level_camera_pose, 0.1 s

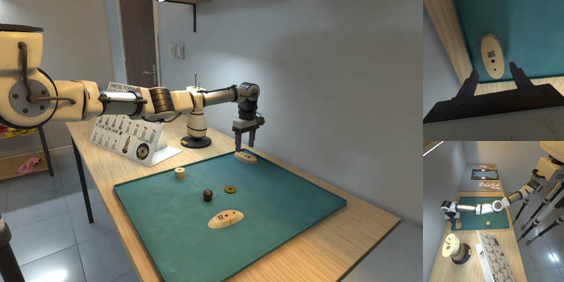R 143 391 914, 0 100 0, -76 0 -65, 68. Base. Camera 447, 1 37 93, 100 -2 0
R536598479500600500424500435068 B500500500

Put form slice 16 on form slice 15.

R536602478500600500424500435068
